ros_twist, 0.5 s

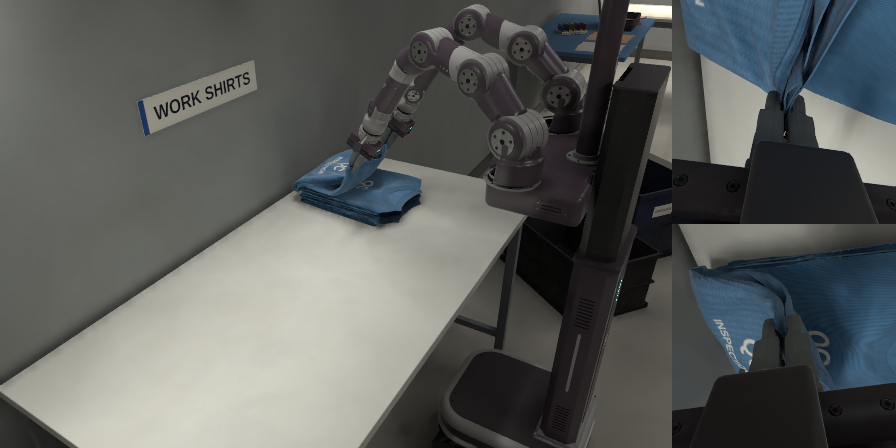R 600 -164 169, 45 -1 -89, -89 2 -45, 8. L 596 51 171, 45 -1 -90, -90 1 -45, 8. Base. Camera -282 1402 904, 50 -71 -50, -83 -56 -4

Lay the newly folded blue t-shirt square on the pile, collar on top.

right_twist: {linear: {x: -0.050, y: 0.003, z: -0.060}, angular: {x: 0.01, y: 0.16, z: 0.00}}
right_gripper: {position: 0.002}
left_twist: {linear: {x: -0.049, y: 0.001, z: -0.060}, angular: {x: 0.00, y: 0.16, z: -0.01}}
left_gripper: {position: 0.005}
cmd_vel: {linear: {x: 0.000, y: 0.000}, angular: {z: 0.000}}
